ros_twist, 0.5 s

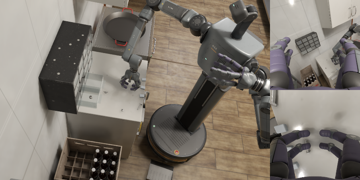R 426 -378 876, 18 12 -98, 60 -80 1, 25, tips 22 -22 156, 22 22 156, -22 22 156, -22 -23 156. L 408 108 1632, 38 -92 -7, -88 -33 -34, 151, tips 22 88 176, 22 -88 176, -22 -88 176, -22 88 176. Camera 1226 370 2448, -43 -37 -82, -78 62 13

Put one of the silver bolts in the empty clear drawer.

right_twist: {linear: {x: -0.003, y: -0.001, z: 0.004}, angular: {x: 0.00, y: 0.00, z: 0.00}}
right_gripper: {position: 0.025}
right_thumb: {thumb_x: 0.000, thumb_y: 0.000, thumb_z: 0.000}
right_index: {index_x: 0.000, index_y: 0.000, index_z: 0.000}
right_middle: {middle_x: 0.000, middle_y: 0.000, middle_z: 0.000}
right_ring: {ring_x: 0.000, ring_y: 0.000, ring_z: 0.000}
left_twist: {linear: {x: 0.000, y: 0.000, z: 0.000}, angular: {x: 0.00, y: 0.00, z: 0.00}}
left_gripper: {position: 0.151}
left_thumb: {thumb_x: 0.000, thumb_y: 0.000, thumb_z: 0.000}
left_index: {index_x: 0.000, index_y: 0.000, index_z: 0.000}
left_middle: {middle_x: 0.000, middle_y: 0.000, middle_z: 0.000}
left_ring: {ring_x: 0.000, ring_y: 0.000, ring_z: 0.000}
